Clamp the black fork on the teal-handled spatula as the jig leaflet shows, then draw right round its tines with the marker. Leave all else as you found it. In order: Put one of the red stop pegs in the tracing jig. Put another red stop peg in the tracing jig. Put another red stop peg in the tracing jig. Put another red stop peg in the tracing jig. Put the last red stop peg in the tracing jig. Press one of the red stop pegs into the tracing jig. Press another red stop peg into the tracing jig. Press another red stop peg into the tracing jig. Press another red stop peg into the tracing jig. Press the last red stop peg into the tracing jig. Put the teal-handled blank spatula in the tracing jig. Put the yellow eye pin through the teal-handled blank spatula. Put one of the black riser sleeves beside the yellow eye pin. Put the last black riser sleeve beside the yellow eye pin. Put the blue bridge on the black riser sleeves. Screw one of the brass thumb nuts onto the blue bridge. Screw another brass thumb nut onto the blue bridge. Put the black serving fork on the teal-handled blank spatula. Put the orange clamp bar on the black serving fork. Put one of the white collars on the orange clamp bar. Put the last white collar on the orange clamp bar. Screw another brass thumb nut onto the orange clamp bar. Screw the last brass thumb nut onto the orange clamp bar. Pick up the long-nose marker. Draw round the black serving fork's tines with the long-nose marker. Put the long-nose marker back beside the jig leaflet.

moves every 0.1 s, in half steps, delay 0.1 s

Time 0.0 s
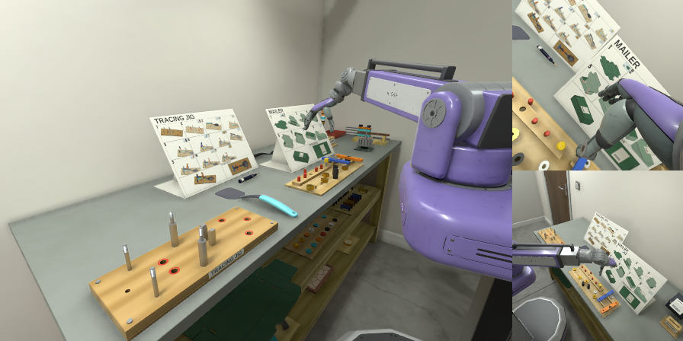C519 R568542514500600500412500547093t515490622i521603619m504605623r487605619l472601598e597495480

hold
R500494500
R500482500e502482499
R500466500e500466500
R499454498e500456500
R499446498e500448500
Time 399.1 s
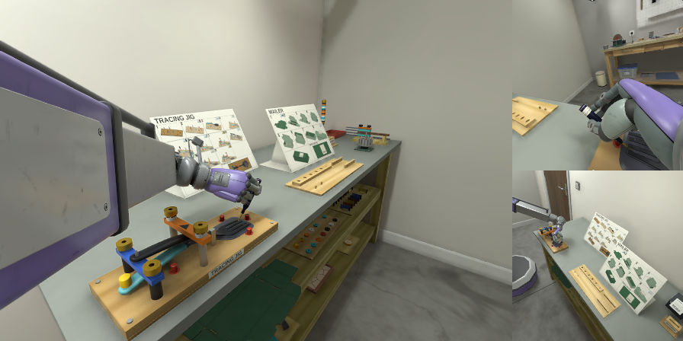C519 R498564402552559562582485445012t514532622i523560622m505556622r492528564l483531556e452534360

hold
hold
hold
hold
hold
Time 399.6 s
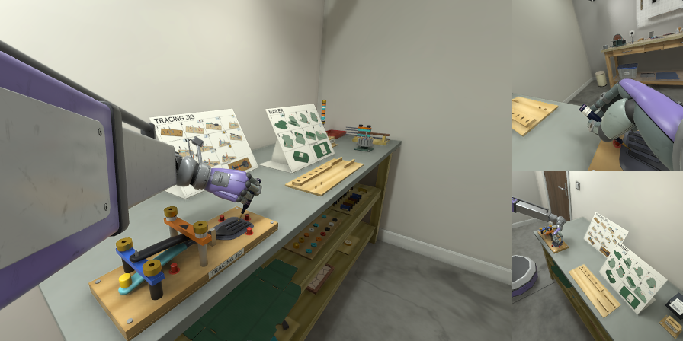C519 R498564402552559562582485445012t514532622i523560622m505556622r492528564l483531556e452534360

R497500499498500501500
R496500500
R494500501
R493500499498500501500
R489502496495500504500
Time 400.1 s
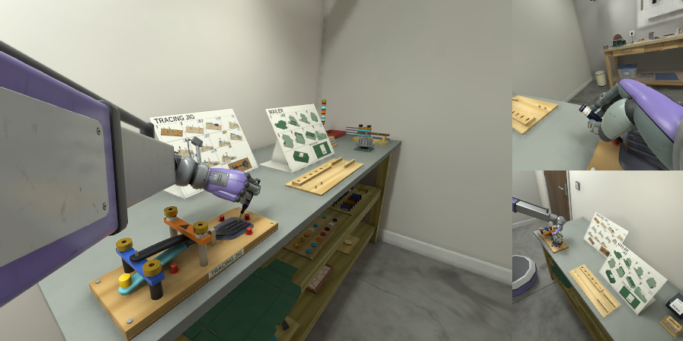C519 R497564402552560561582485445012t514532622i523560622m505557622r492528564l483531556e451534361

R490502493492500508500
R490502491492500508500
R489504490491500509500
R489506490491500509500
R491506489491500509500
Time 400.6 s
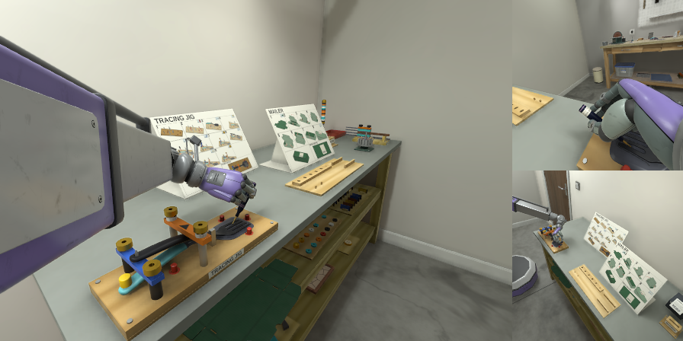C519 R494565400547568557583487446012t514532622i523560622m505557622r492528564l483531556e450531361

R491504489490500507500
R491500489
R491498491
R496498491
R500498491
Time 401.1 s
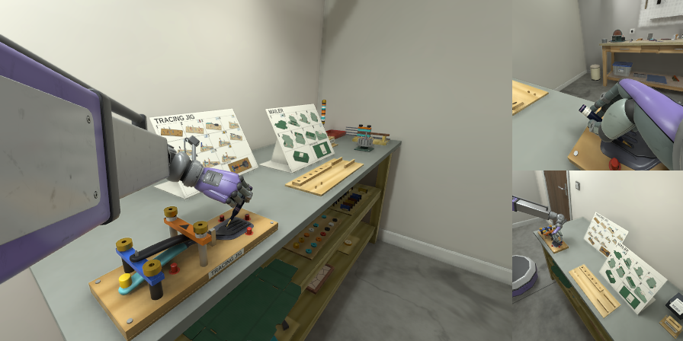C519 R491566398545572553584487447011t514532622i523560622m505557622r492528564l483531556e449530360

R505498491
R507500490
R506500493
R505498496
R504498498t500514495i499494498
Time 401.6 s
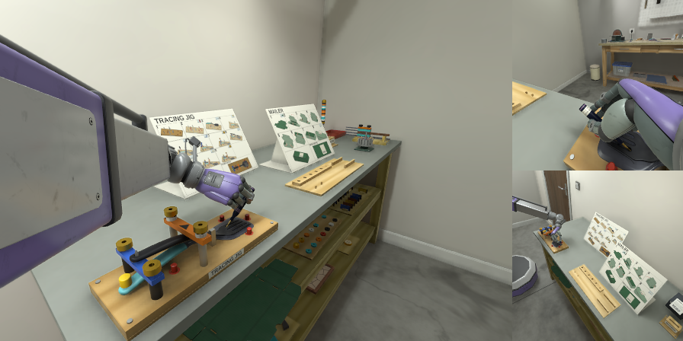C519 R493567396545572553584487447012t515532622i523560622m505557622r492528564l483531556e450530358

R503500501
hold
hold
R500498500
hold
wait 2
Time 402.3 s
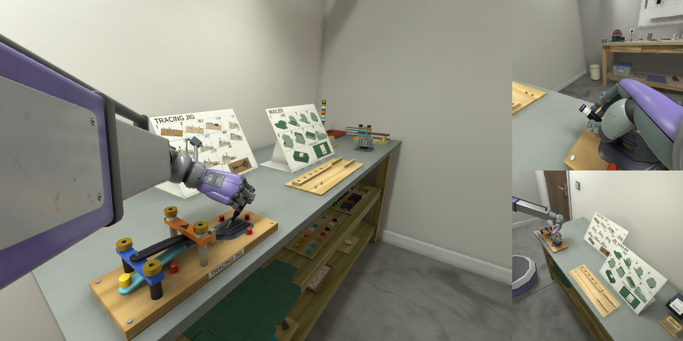C519 R493567396545572553584487447011t514532622i523560622m505556622r492528564l483531556e450530358

R505498502
R510498507502500499500
R510496509505500498500
R510492509510500493500
R510490509513500490500
R509490511514500487500
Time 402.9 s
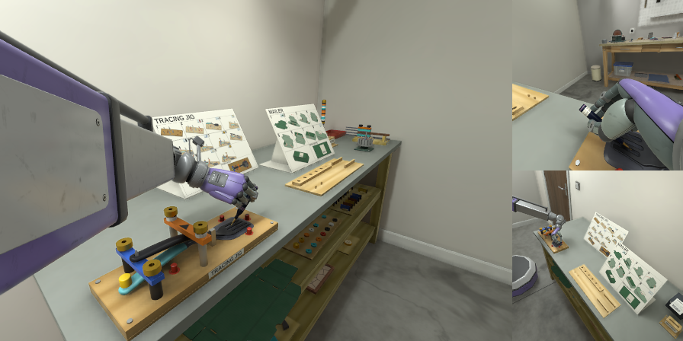C519 R495566398546569555583487447011t514532622i523560622m505556622r492528564l483531556e452531359

R509492509513500490500
R509494509511500491500
R510494507508500492500
R510494507505500496500
R507496506
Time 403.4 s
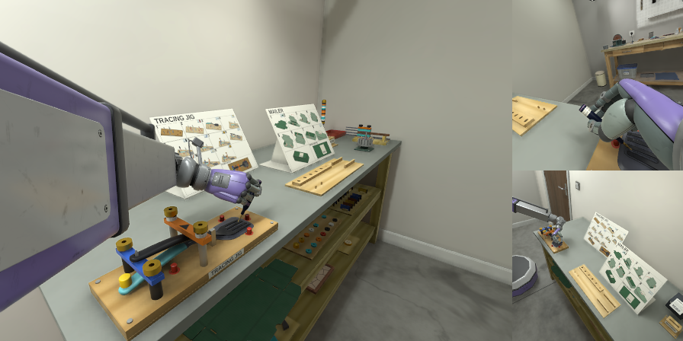C519 R498564401552559562582485445011t514532622i523560622m505556622r492528564l483531556e452534360

R504498505
R505498502
R505498498
R506498493
R506498493
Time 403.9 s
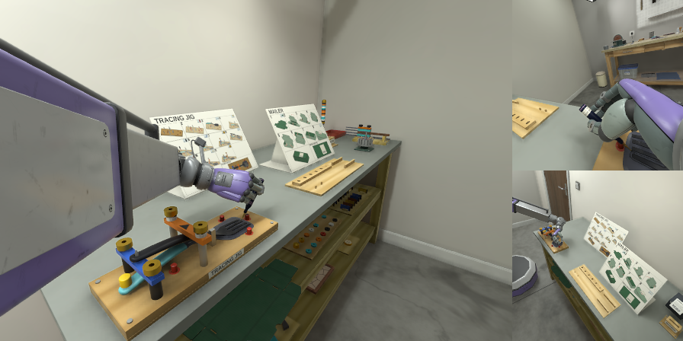C519 R500564403552558562582485445011t514532622i523560622m505556622r492528564l483531556e453534361

R508498492
R508498492
R503498492
R498498495
R496496495
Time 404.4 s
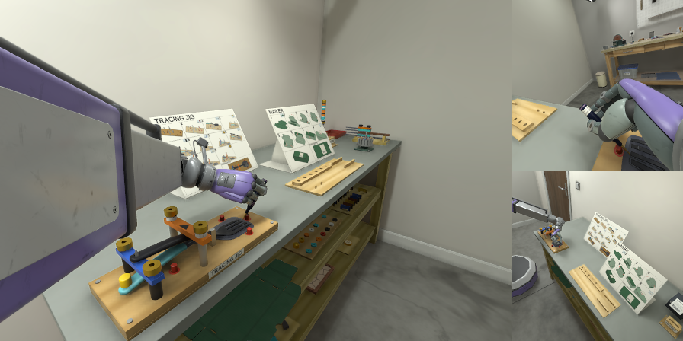C519 R501563401552558562582485445012t515532622i523560622m505556622r492528564l483531556e455534359

R496494495t498515495
R498492495
R498490496
R499492498
hold
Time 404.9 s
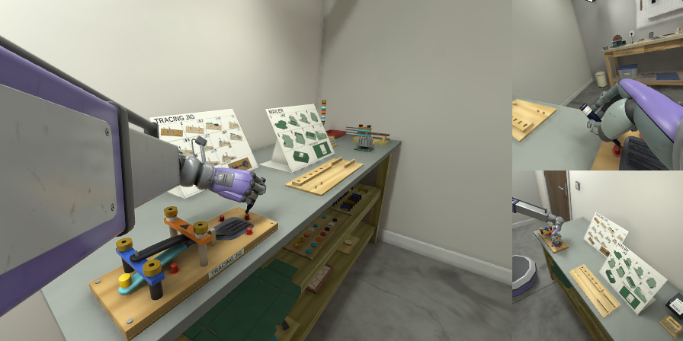C519 R501562400552558562582485445012t514531622i523560622m505556622r492528564l483531556e454533358

hold
hold
hold
R501502497
R501506497
R504506500
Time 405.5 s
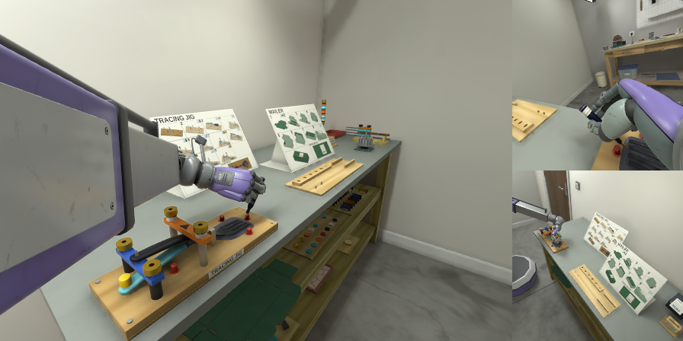C519 R501562400552558562582485445011t514531622i523559622m505556622r492528564l483531556e454533358

R506504504
R503502503
R501500502
hold
hold
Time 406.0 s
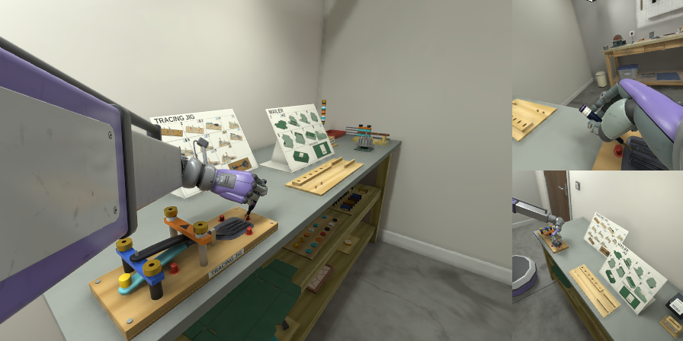C519 R502564401552558562582485445011t514531622i523559622m505556622r492528564l483531556e455534359

hold
R498498496
R496498495
R492498497
R493500499
R493500499498500501500
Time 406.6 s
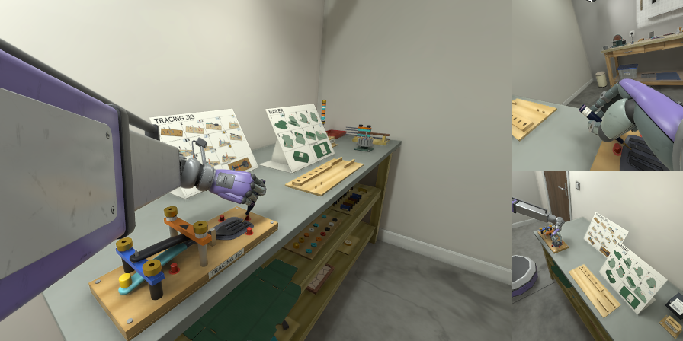C519 R500564401552558562582485445011t514531622i523559622m505556622r492528564l483531556e454534359

R492502497497500503500
R491502495493500505500
R492504492492500506500
R491504491491500509500
R491504489489500509500
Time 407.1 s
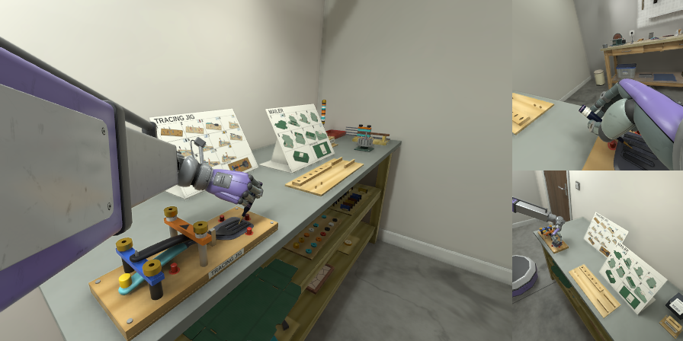C519 R498565400550563559583486446011t514531622i523559622m505556622r492528564l483531556e453533359

R491506489489500509500
R491506489491500509500
R489504490492500508500
R488502488t501516495i499496500
R491500489
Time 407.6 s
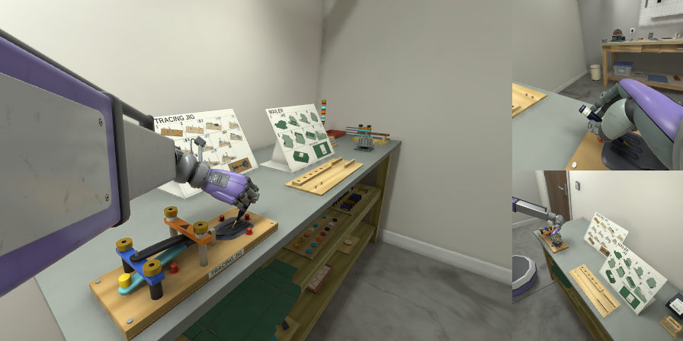C519 R496567397544572553584487447011t513531622i523559622m505556622r492528564l483531556e452530358

R493498488
R495498489
R500498491
R505500491
R507500490
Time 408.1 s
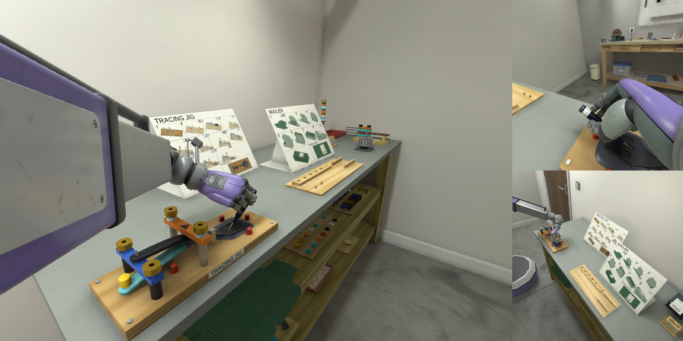C519 R494567394544572553584488447011t514531622i522559622m505556622r492528564l483531556e451530356

R506498493
hold
R503500501
R503500503
hold
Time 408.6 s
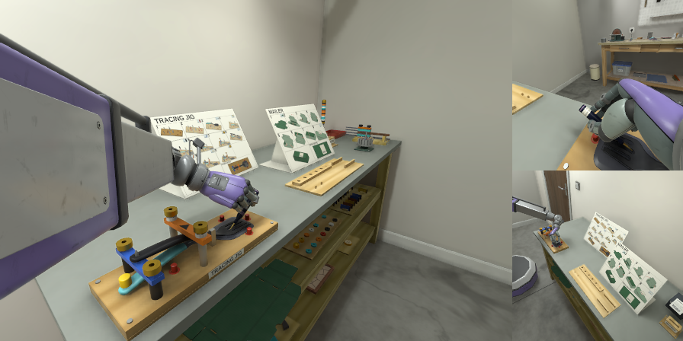C519 R496567394544572553584488447011t514531622i522559622m505556622r492528564l483531556e452530355

hold
hold
R506498504498500501500
R510500509
R513498510501502497500
R513496510505500496500
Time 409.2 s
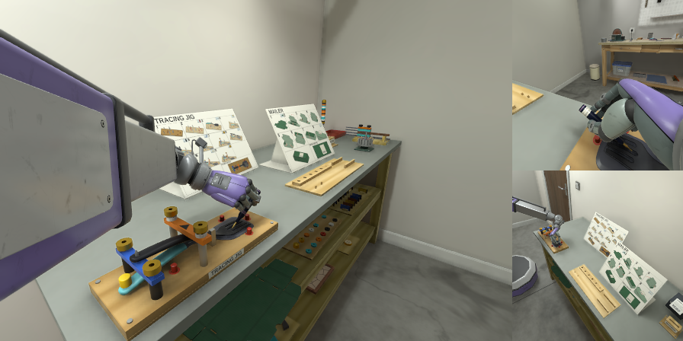C519 R497567395544573553584487447011t514531622i522559622m505556622r492528564l483531556e454530357

R511494510507500495500
R511492510509500491500m501491496
R511490510511500491500
R510492509511500491500
R510492509511500491500m499492497
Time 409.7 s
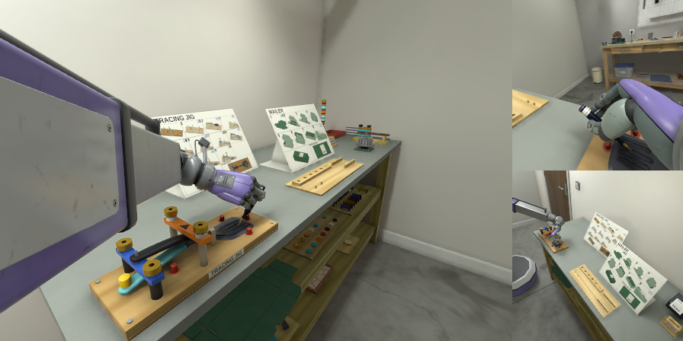C519 R500566398548566557583486446011t515531623i522559622m507556622r492528564l483531556e455532358

R508492508509500491500
R508494508507500495500
R508496508
R508498508
R505498507
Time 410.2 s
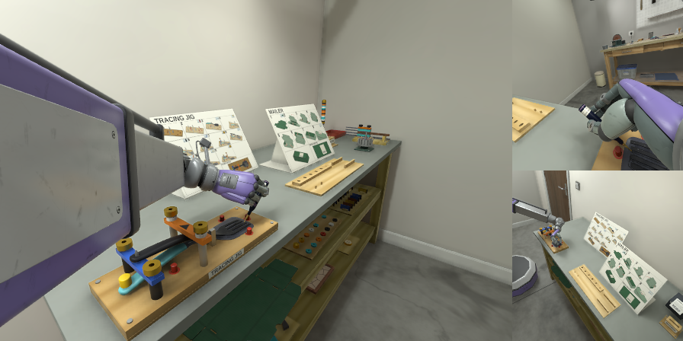C519 R503564401552560561582485445011t515531623i522559622m507556623r492528564l483531556e456534359

R504498500
hold
R504498494
R508498492
R509498491
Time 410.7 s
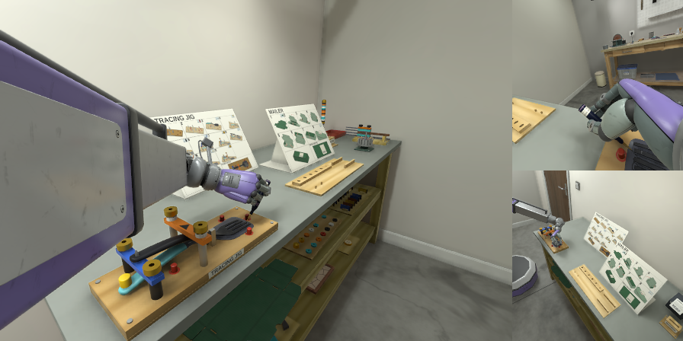C519 R504564401552560561582485445011t515531623i522559622m507556623r492528564l483531556e457534360

R508498492
R501498493
hold
R498496495
R498492495t499516494i500497499m499491495
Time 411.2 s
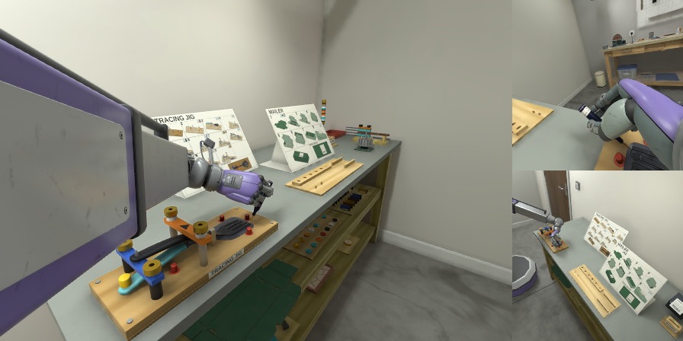C519 R505564400552560561582485445011t515532623i522559622m507556623r492528564l483531556e458534358

R498490496
R499490498
R499492498
hold
hold
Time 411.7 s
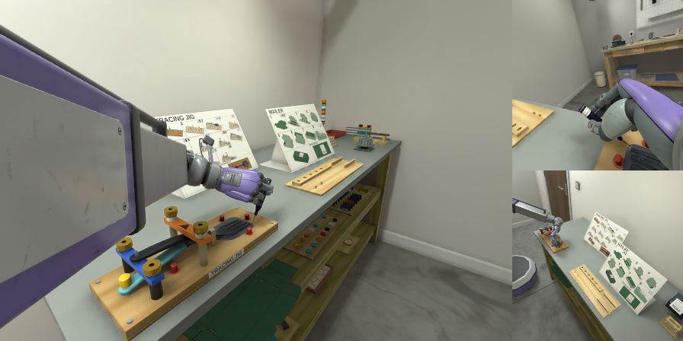C519 R505562399552560561582485445011t513532622i523559622m507557623r492528564l483531556e458532358

Rt502515495m499489495
hold
hold
R491498500
R483500501502498499500
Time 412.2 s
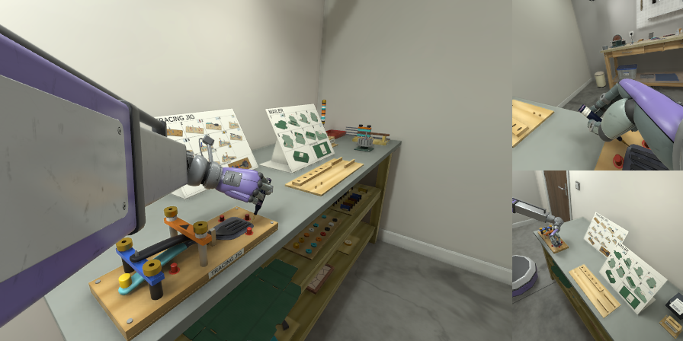C519 R505562399552560561582485445011t514532622i523559622m507557623r492528564l483531556e458532358

R483504501
R491506500
R499504503
R504504505
R504502505
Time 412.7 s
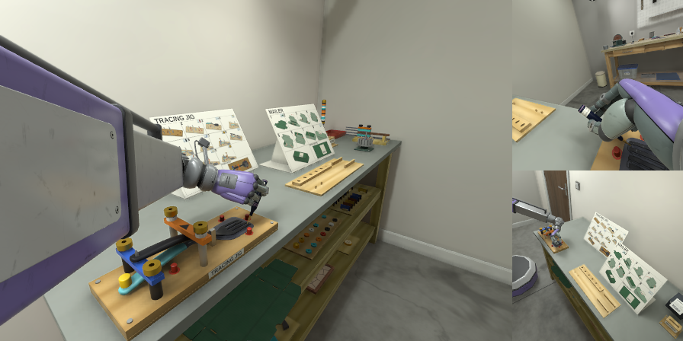C519 R502564400552559562582485445011t514532622i523559622m507557623r492528564l483531556e455534358

hold
hold
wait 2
R499500498
R499502498
hold
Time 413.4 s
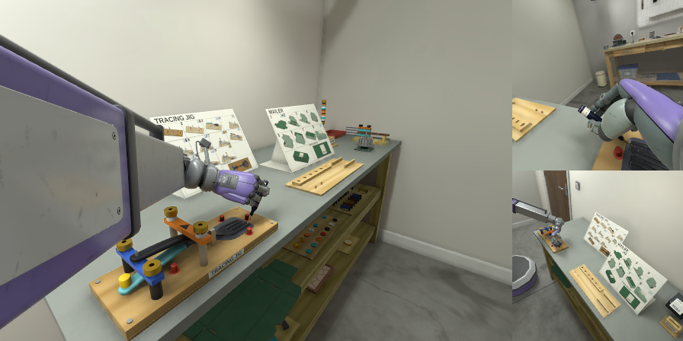C519 R503564400552559562582485445011t514532622i523559622m507557623r492528564l483531556e456534359

Rt502516494m498488494
hold
hold
hold
hold
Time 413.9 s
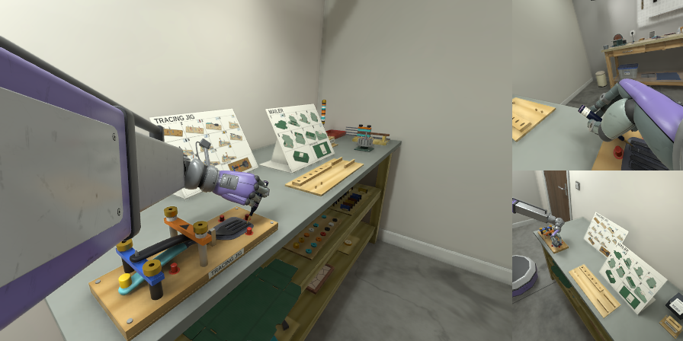C519 R503565400552559562582485445011t514532622i523559622m506557623r492528564l483531556e456535359

R499500498
hold
R501500497
hold
hold
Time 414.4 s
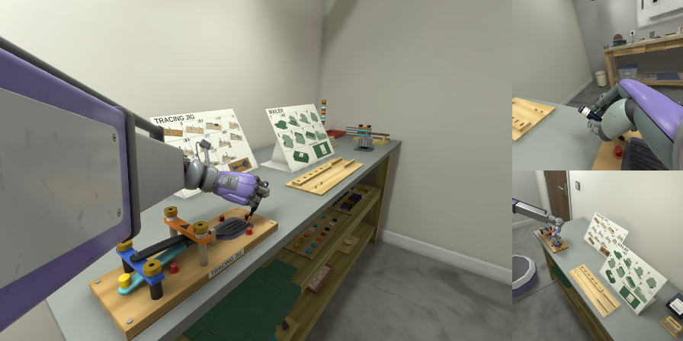C519 R503565400552559562582485445011t515532622i523559622m506557623r492528564l483531556e456535359

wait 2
R497500497
R497500497500502500500
R495500498
R493500499
R490500498499500503500
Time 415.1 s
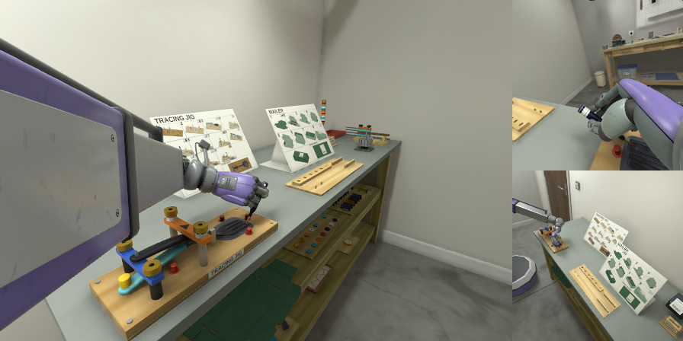C519 R502565400552559561582485445011t514532622i523559622m506557623r492528564l483531556e455535359

R489500496495500504500
R490502491492500506500t503515495i500498500
R491504489491500509500
R488506488491500509500
R487506486489500509500
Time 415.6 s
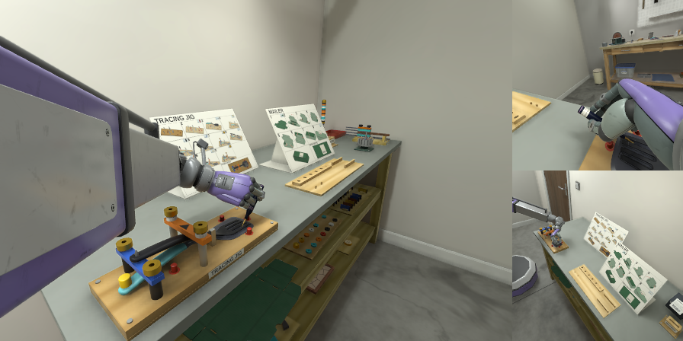C519 R499566398549566558583486446011t514532622i523559622m506557623r492528564l483531556e454533358

R487506486489500509500
R488504488492500508500
R488502488495500504500
R490500487
R495498489
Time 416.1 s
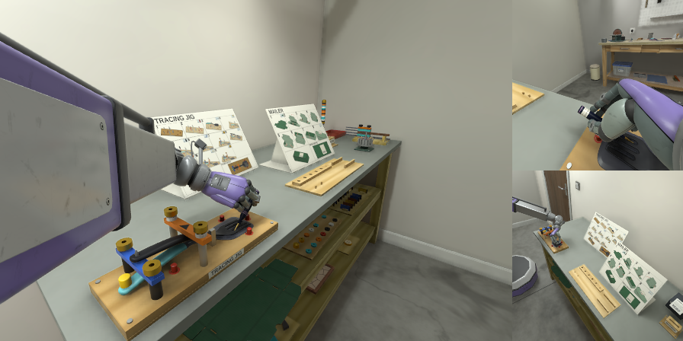C519 R496568395544573553584487447011t514532622i523559622m506557623r492528564l483531556e453531357

R500498491
R503500492
R505500491
R506498493
R505498496
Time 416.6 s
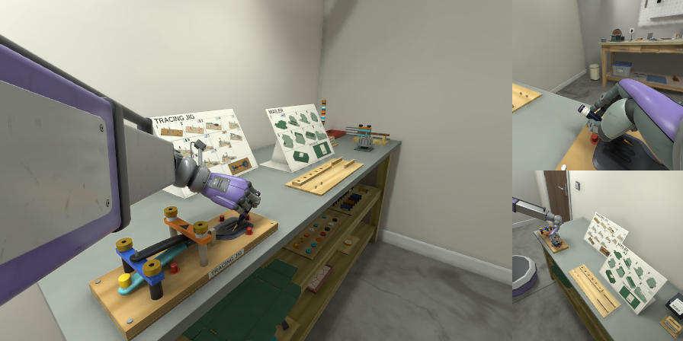C519 R496568393544572553584487447011t516532622i523560622m506557623r492528564l483531556e453531355

R504500498
R503500501
hold
hold
hold
R506500504
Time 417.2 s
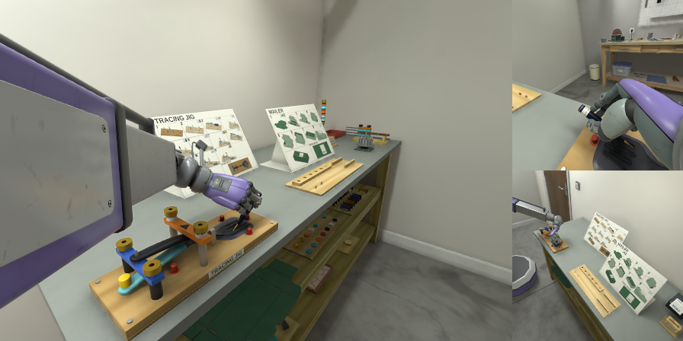C519 R497568393544573553584487447011t516532622i523560622m506557623r492528564l483531556e454531355

R512502508
R515500509504502498500
R513496510505502498500
R511494510507500495500
R512492512508498492500
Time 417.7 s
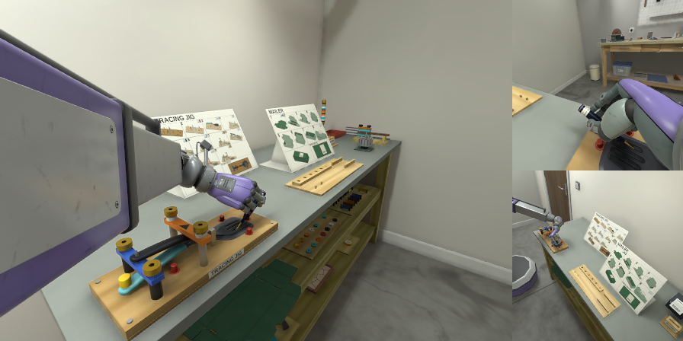C519 R500568395545571554583487446011t516532622i523560622m506557623r492528564l483531556e456532357

R512492512509500491500
R512492512510500493500
R510494513508500494500
R509494511507500495500t500515495m499487493
R509496509505500496500
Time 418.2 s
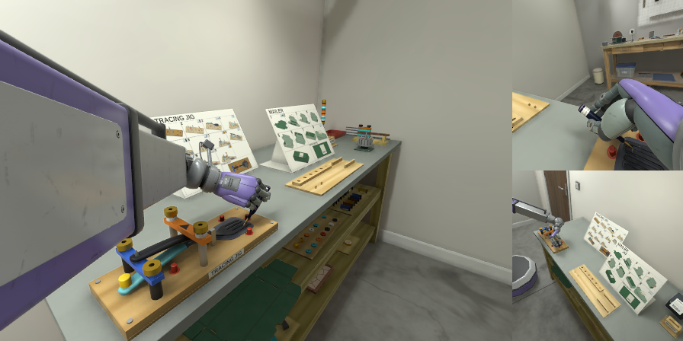C519 R503567399549564559583486446011t516532622i523560622m506557623r492528564l483531556e457534358

R508496508
R508498508
R507498506
R505498502
R504498498
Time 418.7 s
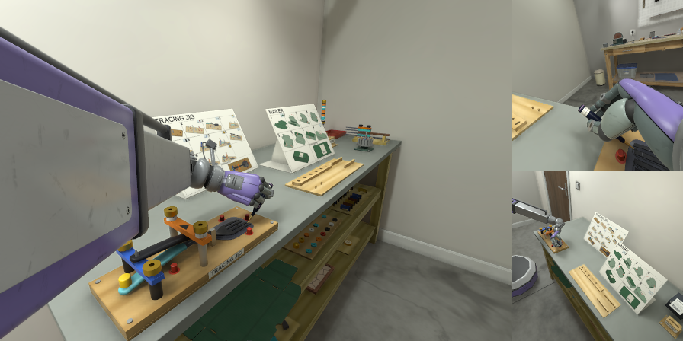C519 R505566401550562560583486445011t515532622i523559622m507556622r492528564l483531556e459534360

R504498494
R506498493
R506498493m499489494
R504498494
R501498493
